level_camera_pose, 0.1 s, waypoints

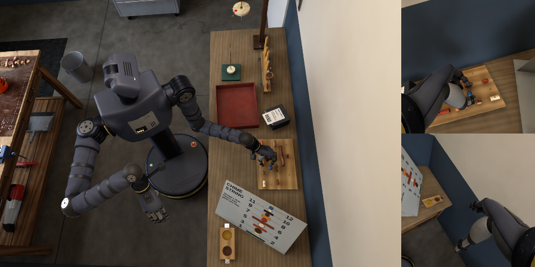R -303 1161 173, 0 100 0, 43 0 -90, 96, tips 15 -12 123, 21 106 124, 4 106 125, -13 107 122, -28 104 102. L 190 1501 428, 4 91 -41, -100 0 -8, 17, tips 15 -24 124, 15 -69 126, 6 -43 74, -10 -40 66, -22 -39 60. Camera 2424, -11 92 38, 99 12 0
R424790293500600500543500410096t500500500i500500500m500500500r500500500l500500500 L548875357504591459400500492017t500500500i500500500m500500500r500500500l500500500

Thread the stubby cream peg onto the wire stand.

L547879352505591458401501489016l501499499
